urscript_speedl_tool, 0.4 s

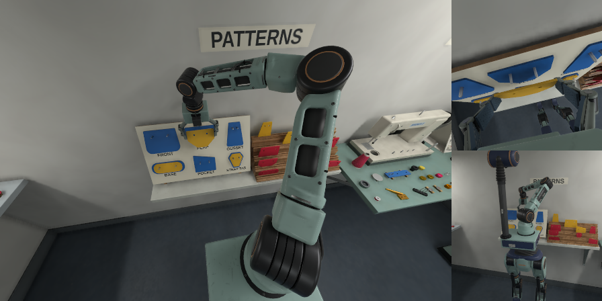R -119 481 532, -3 98 22, 99 -1 17, 127. Base. Head -10 48. Camera 772, 0 74 67, 100 0 0

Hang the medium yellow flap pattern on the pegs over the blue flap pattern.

speedl(in_tool([0.004, 0.001, 0.003, 0.00, 0.00, 0.00]), a=5)
rq_move(41)
set_base([0.000, 0.000, 0.000])
set_head([0.00, 0.00])
